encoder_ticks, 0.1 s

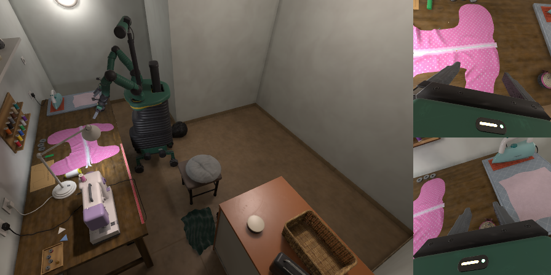R joints 55 48 56 139 21 -42 124, 540 -193 994, 76 8 -65, 11 -99 1, 57. L joints 48 39 53 139 42 -31 118, 496 176 971, 58 -6 -81, -10 -99 0, 110. Torso joints 707. Base. Camera -81 2087 2211, -23 -71 -67, -96 27 4
2677,2596,2690,3629,2287,1574,3459,57,2590,2495,2653,3631,2528,1701,3385,110,707,0,0,2048

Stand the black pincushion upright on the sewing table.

2652,2720,2637,3679,2191,1391,3488,90,2589,2495,2652,3631,2528,1701,3385,110,707,0,0,2048
